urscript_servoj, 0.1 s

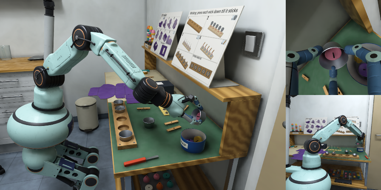R joints 47 42 75 89 45 58, 607 -435 131, 85 3 -52, -50 -23 -83, 50, tips 0 -32 146, 29 17 147, -29 17 146. Torso joints 152. Base. Camera 249 -1063 503, 19 91 -38, 98 -21 -1
servoj([0.8184, 0.7373, 1.3085, 1.5447, 0.7804, 1.0193])
rq_move(165)
set_thumb([0.000, -0.032, 0.146])
set_index([0.029, 0.017, 0.147])
set_middle([-0.029, 0.017, 0.146])
set_torso([0.152])
set_base([0.000, 0.000, 0.0000])

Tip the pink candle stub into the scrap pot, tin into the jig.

servoj([0.8561, 0.8415, 1.2084, 1.7222, 0.8566, 1.0769])
rq_move(191)
set_thumb([0.000, -0.024, 0.144])
set_index([0.019, 0.010, 0.143])
set_middle([-0.018, 0.011, 0.143])
